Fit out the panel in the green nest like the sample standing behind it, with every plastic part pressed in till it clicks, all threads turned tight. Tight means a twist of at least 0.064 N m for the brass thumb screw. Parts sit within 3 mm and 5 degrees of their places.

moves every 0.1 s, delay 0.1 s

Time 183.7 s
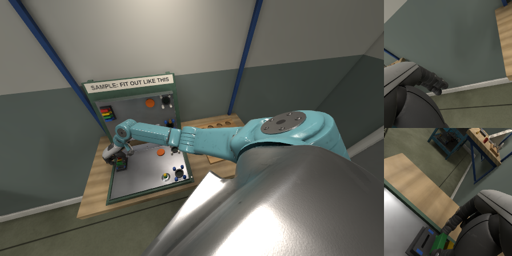C546 R408644328499600500403499475014t516527624i517566625m507545563e500590319 L387596224500600500576499435096t515512623i521394624m504394625e406571139 E450546

Rt500498500i501501500
R500500500t500498500i501501500
R500498500t500498500i501502500
R500493500500499500500
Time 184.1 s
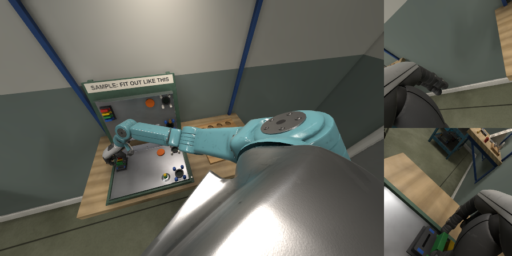C546 R409644328500600500403500475017t515525624i518568626m507545563e500590319 L387596224500600500576499435096t515512623i521394624m504394625e406571139 E450546

R501488500
R501490500500499500500t500499500i499500500m500499504
Ri498500500m500500506
Ri497501500m500500506
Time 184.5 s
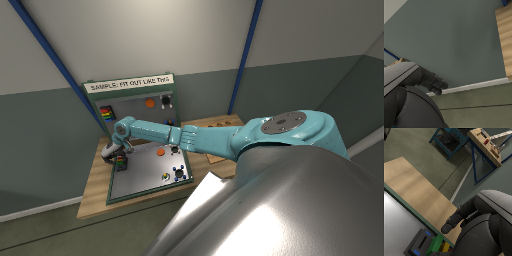C546 R409641328500600500404500473018t515523624i518569626m507544567e500590320 L387596224500600500576500435096t515512623i521394624m504394625e406571139 E450546

Rm500500506
Rt500503500i499498500m500499506
Rt500508500i500492500
Rt500507500
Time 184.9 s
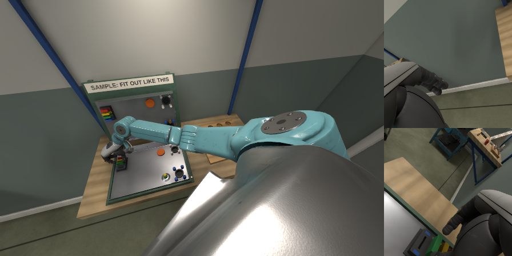C546 R409641328500600500404500473017t515525624i516569626m507544573e500589320 L387596224500600500576499435096t515512623i521394624m504394625e406571139 E450546

Rt500508499i500492498m500500499
Rt499500500i500497500m499500500
Rt500503500i500497500
Rm500500501
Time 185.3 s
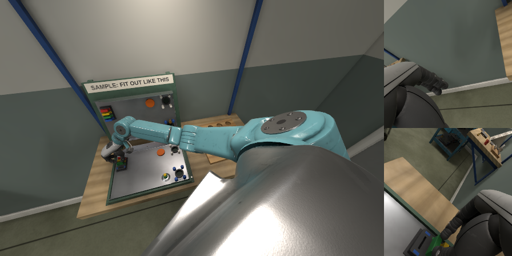C546 R409641328500600500404500473006t515531624i516561625m506543574e500589320 L387596224500600500576499435096t515512623i521394624m504394625e406571139 E450546

Rt500504500i500498500
Rt500507498i501492498m500500499
Rt501518494i503481493m500500497
Rt500501500i500499500m500501500
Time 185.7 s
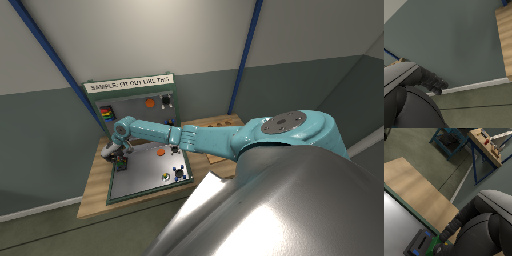C546 R409641328500600500404500473000t515540622i517551623m506543573e500589320 L387596224500600500576499435096t515512623i521394624m504394625e406571139 E450546

Rt501506498i501495498m500500499
R499500499t500495502i499507502m500500502
hold
hold
hold
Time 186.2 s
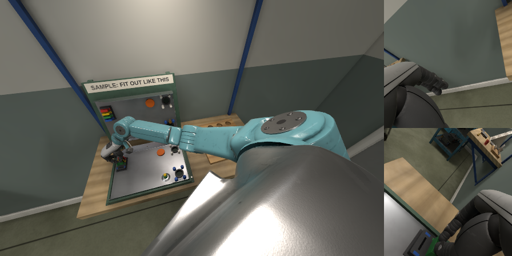C546 R409641328500600500404500473000t515536624i516557625m506544574e500589320 L387596224500600500576499435096t515512623i521394624m504394625e406571139 E450546

R501502501
R501505501
R502508501
R503512501
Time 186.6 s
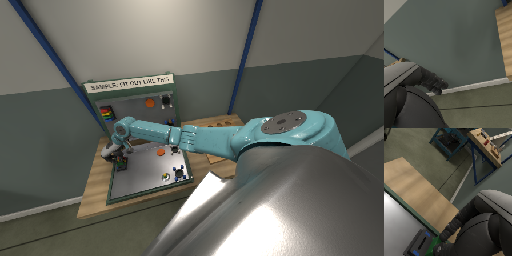C546 R409641328500600500404500473000t515535624i516558625m506544574e500590320 L387596224500600500576500435096t515512623i521394624m504394625e406571139 E450546

R505517502
R506521502
R507522502t499500500
R507520501i499501501
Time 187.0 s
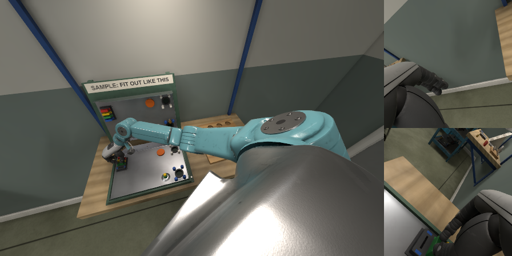C546 R408642329498600500404498473000t516537624i516558625m506544574e500590320 L387596224500600500576500435096t515512623i521394624m504394625e406571139 E450546

Ri499502501
R506520501t499496501i499503501
Rt499495501
R506519501t499492501i499507501
R503511501t498485502i498514501
R501501501t498476501i498522500
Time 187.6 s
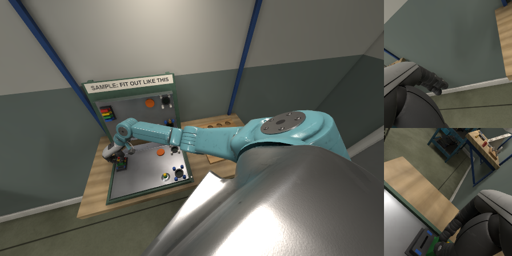C546 R408642329497600500404497473000t516538623i516556625m506544574e501590320 L387596224500600500576500435096t515512623i521394624m504394625e406571139 E450546

R505492502t499470501i499528500
R513484503t501488500
R530487504t501500500i500502500
R545495507t501506500i500494501
